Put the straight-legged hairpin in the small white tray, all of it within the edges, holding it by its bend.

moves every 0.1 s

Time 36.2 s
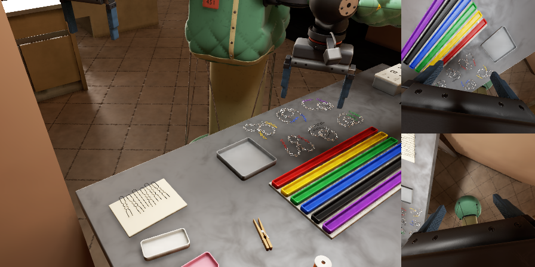C537 R435575448500600500407500536110e351538541 L562597408500600500407500536110e677561456

R499499502 L499498501
L494498500500499500500
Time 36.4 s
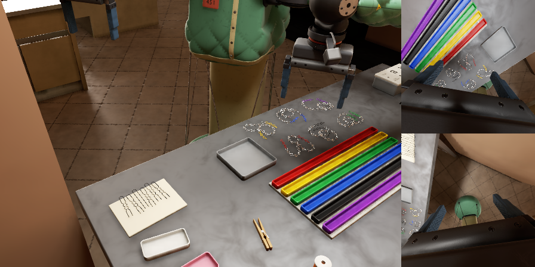C537 R435575448500600500407500536110e351538541 L561597408500600500407500536110e677561456

L484499498500497500500
L472500495500494500500
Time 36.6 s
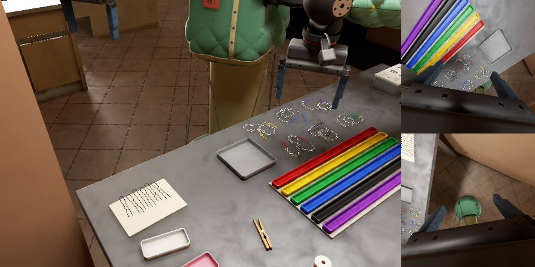C537 R435574448500600500407500536110e351538541 L557597407500600500406500533110e675560453

L462501492500491500500
L455501490499489500500
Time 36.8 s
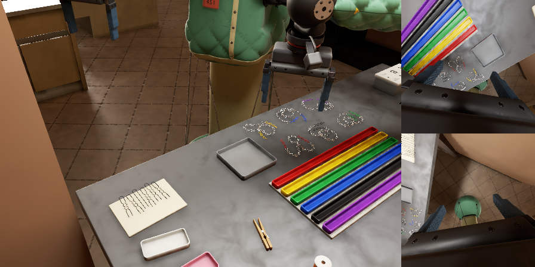C537 R435575448500600500407500536110e351538541 L548598405500600500403500526110e668560448

L451502490499487500460e455495468
L447503490500486500460e449495467
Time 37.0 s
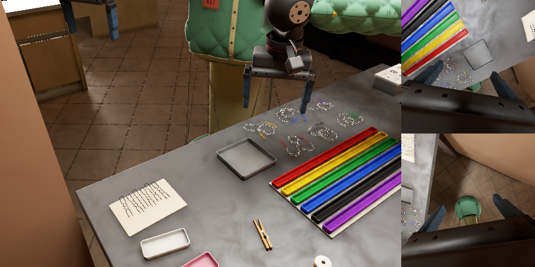C537 R435575448500600500407500536110e351538541 L537599402500600500401500516110e660559441

L447503489500486500460e448498469
L448504489499487500500e448500472
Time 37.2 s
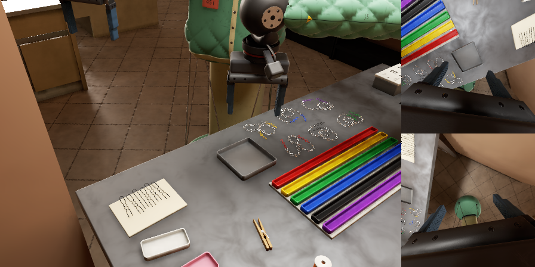C537 R435575448500600500407500536110e351538541 L526600399501600500400501505078e649558435

L447505489499486500460e447500474
L448507489500486501460e447501477
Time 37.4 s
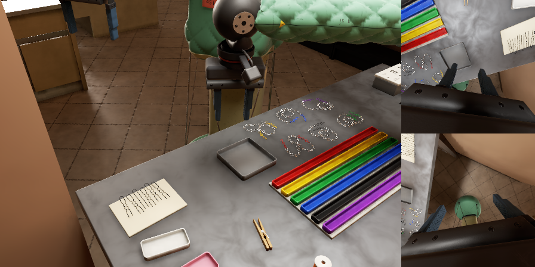C537 R434575448500600500407500536110e351537541 L514601397501600501400501495039e638557430

L449508489500487501500
L450509489499487500500
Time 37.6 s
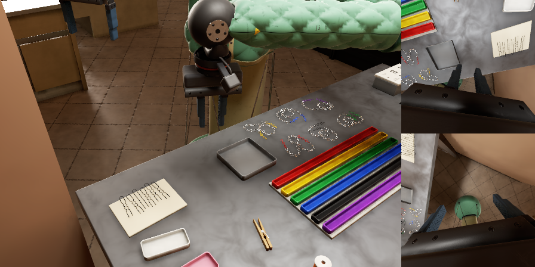C537 R434575448500600500407500536110e351538541 L503604394500600501401501485030e628557426

R501498501 L449510489499486500500
L449513489499486501500
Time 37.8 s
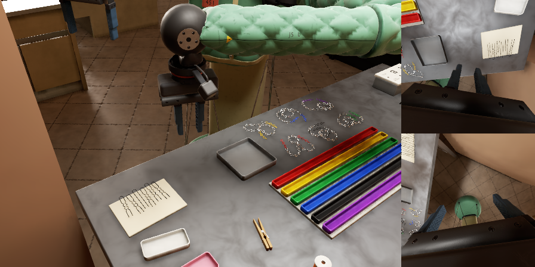C537 R434575448500600500407500536110e351537541 L492606391501600501403501474030e617558422

L451515489499486501500e448507489
L452519489499486501500e447507491
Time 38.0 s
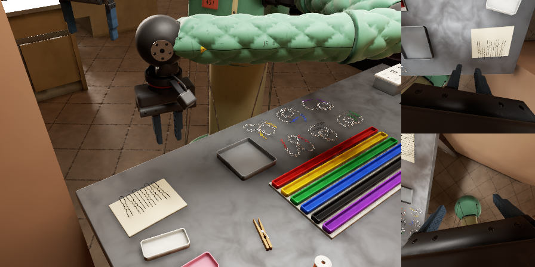C537 R434575448500600500407500536110e351537541 L481610388500600501407501464030e606559420

L455522490499487500500
L459527491499487500500
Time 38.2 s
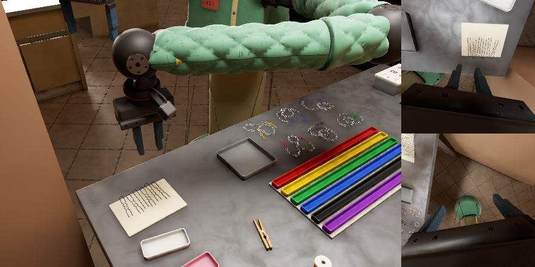C537 R434575448500600500407500536110e351538541 L471616386501600500411501455030e596560418

L466530492499487501500
L476531494500489501500
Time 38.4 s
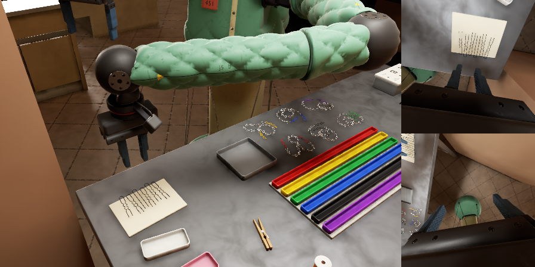C537 R434575448500600500407500536110e351538541 L464623384501600500416501446030e588564418

L486530496500491501500
L493525498499494501500e484516499
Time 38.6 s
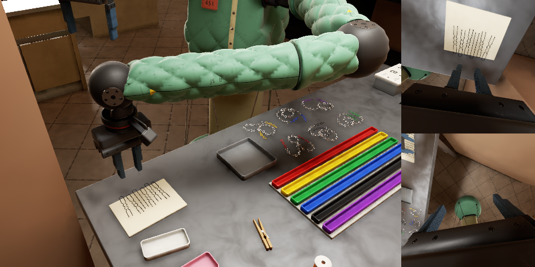C537 R434575448500600500407500536110e351538541 L461630384500600501419501441030e584568417

L498518499e490510500
L500509501
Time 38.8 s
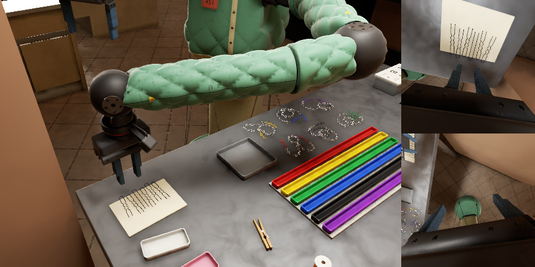C537 R434575448500600500407500536110e351537541 L460633383500600500420500441030e583569417

L501504501500500500500
hold
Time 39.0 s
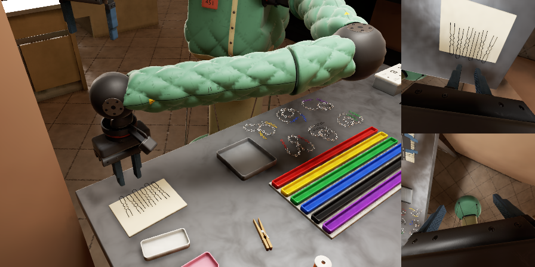C537 R434575448500600500407500536110e351537541 L460634383500600500420500441030e582570417

hold
hold
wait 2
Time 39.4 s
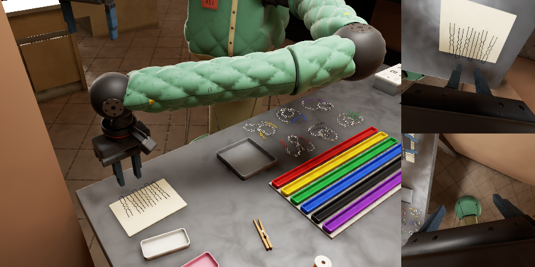C537 R434575448500600500407500536110e351537541 L460634383500600500420500441030e582570417

L503497501
hold
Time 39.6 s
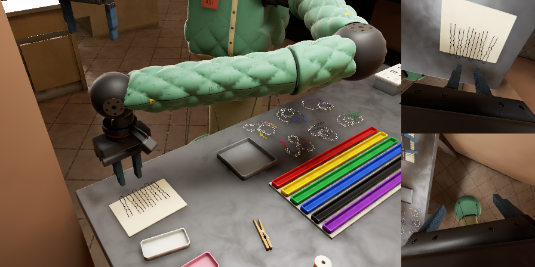C537 R434575448500600500407500536110e351537541 L461634383500600500420500441030e583570417

hold
L501498501
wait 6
L501499501500500500486
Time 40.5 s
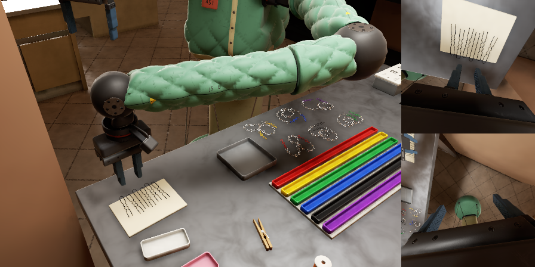C537 R434575448500600500407500536110e351537541 L461633383500600500420500441030e583569417

L501502500
L501505499
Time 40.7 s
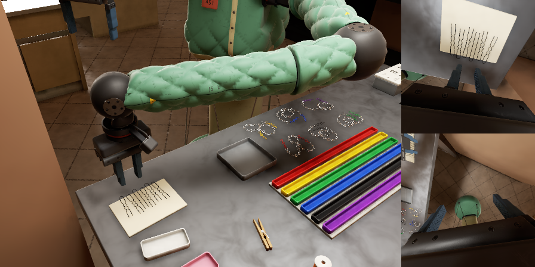C537 R434575448500600500407500536110e351537541 L461634383500600500420500441024e583570417

L501508499
L501508499
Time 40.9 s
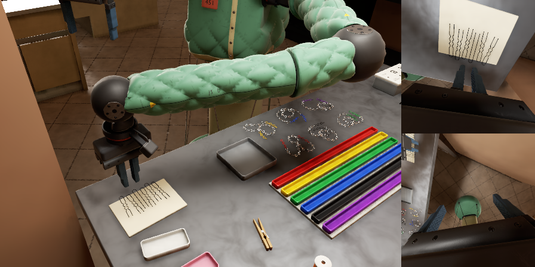C537 R434575448500600500407500536110e351537541 L460636383500600500420500441016e582571417

L501507499
L502505499
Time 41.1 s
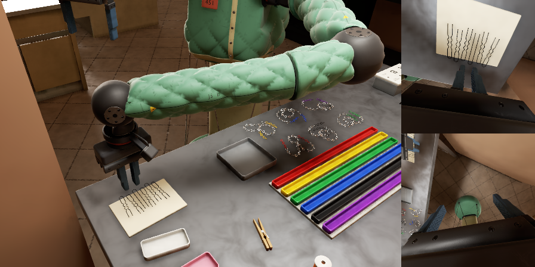C537 R434575448500600500407500536110e351537541 L460638383500600500420500441016e582572417

L503504499
L503502498
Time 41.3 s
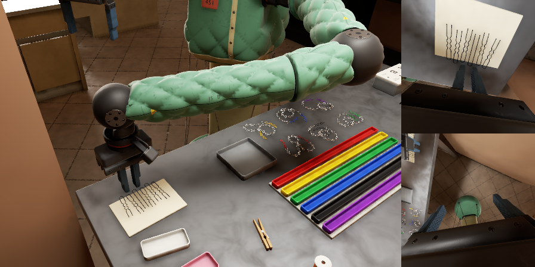C537 R434575448500600500407500536110e351537541 L461639382500600500420500441016e582573417

L503501498
L503499498
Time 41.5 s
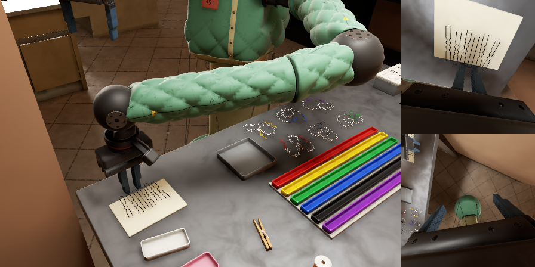C537 R434575448500600500407500536110e351537541 L461640382500600500420500441016e583573417

L503499498
hold
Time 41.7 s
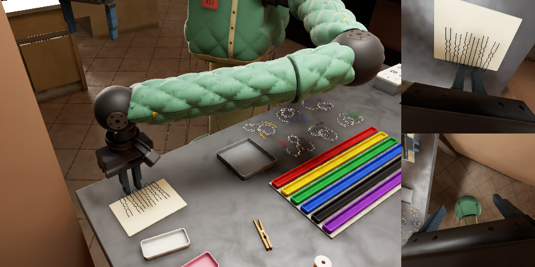C537 R434575448500600500407500536110e351537541 L461640381500600500420500441016e583573417

L502499500
L502498500500500500493
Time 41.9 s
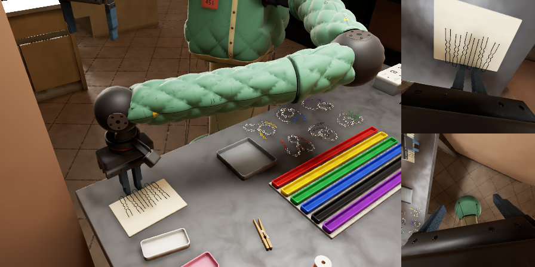C537 R434575448500600500407500536110e351537541 L462640381500600500420500441016e583573417

hold
hold
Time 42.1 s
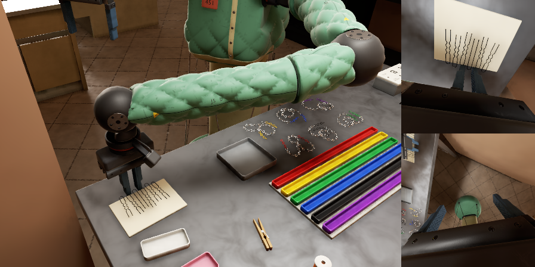C537 R434575448500600500407500536110e351537541 L462640381500600500420500441015e583573417

hold
L501499501500500500497
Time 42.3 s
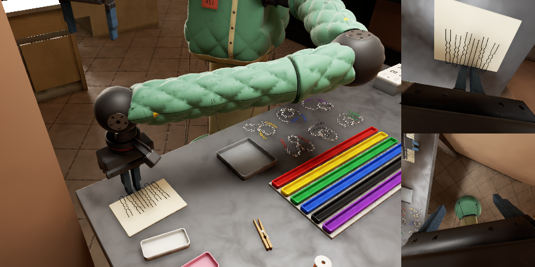C537 R434575448500600500407500536110e351537541 L462640381500600500420500441010e583573417

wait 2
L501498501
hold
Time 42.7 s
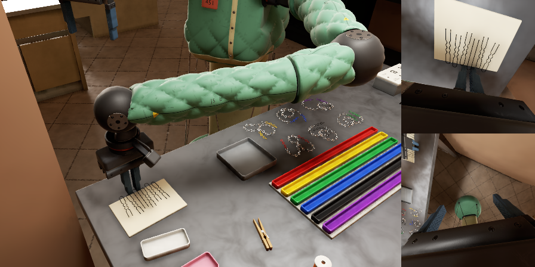C537 R434575448500600500407500536110e351537541 L462640381501600500420501441009e583573417

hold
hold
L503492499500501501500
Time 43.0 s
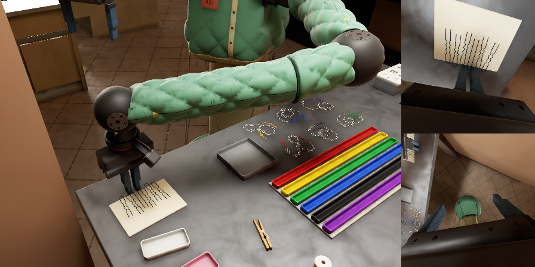C537 R434575448500600500407500536110e351537541 L462640381500600500419500441009e583573417

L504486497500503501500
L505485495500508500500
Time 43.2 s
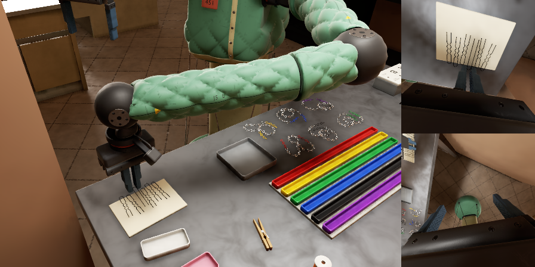C537 R434575448500600500407500536110e351537541 L463636380500600500417500444009e584572417

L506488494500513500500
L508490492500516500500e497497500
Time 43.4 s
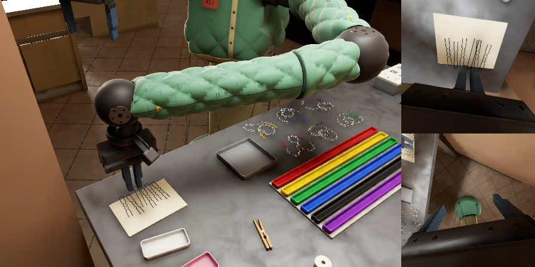C537 R434575448500600500407500536110e351537541 L464634378500600500412500453010e584571417

L510491490500517500507
L511491489500518500500
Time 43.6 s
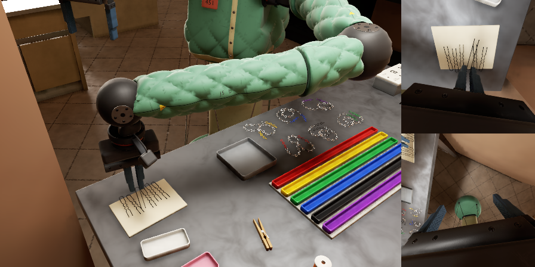C537 R434575448500600500407500536110e351537541 L466633376500600500406500465009e585569417

L511492489500519500500
L511493489500519500500
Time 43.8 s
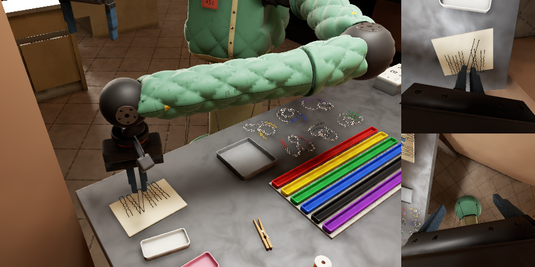C537 R434575448500600500407500536110e351537541 L468631373500600500402500479009e587569417

L511494489500519500500
L511495488500519500500e498502500
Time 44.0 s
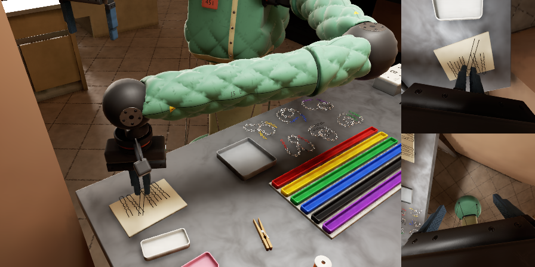C537 R434575448500600500407500536110e351537541 L470630371500600500400500494009e588569417

L511495489500518500500e497501500
L512495489499519500500e498500500
